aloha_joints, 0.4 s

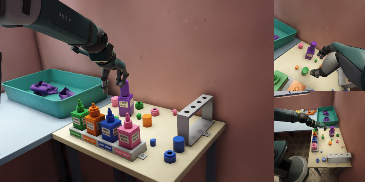R joints -19 10 105 23 25, 590 211 975, 4 28 -96, 100 -1 4, 55, tips 15 12 125, 24 82 125, 7 82 125. Torso joints 469. Base. Camera 7 -395 1269, 71 61 -35, 63 -78 -7
[-0.330, 0.169, 1.833, 0.406, 0.436, 0.57, 0.015, 0.012, 0.125, 0.024, 0.082, 0.125, 0.007, 0.082, 0.125, 0.469, 0.000, 0.000, 0.000]

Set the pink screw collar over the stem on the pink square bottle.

[-0.269, 0.443, 1.599, 0.388, 0.186, 0.57, 0.015, 0.012, 0.125, 0.024, 0.082, 0.125, 0.007, 0.082, 0.125, 0.469, 0.000, 0.000, 0.000]
